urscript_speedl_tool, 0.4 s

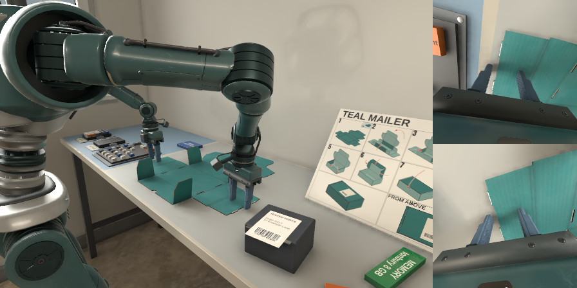R 63 404 751, -5 100 5, -65 -7 76, 50. L -271 405 1141, 6 100 -5, 65 -7 -75, 50. Base. Camera 422, -1 29 96, 100 2 0

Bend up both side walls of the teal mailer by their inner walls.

speedl(in_tool([-0.001, 0.000, 0.015, 0.00, 0.00, 0.00]), a=5) # right
rq_move(141) # right
speedl(in_tool([0.000, 0.000, 0.014, 0.00, 0.00, 0.00]), a=5) # left
rq_move(140) # left
set_base([0.000, 0.000, 0.000])
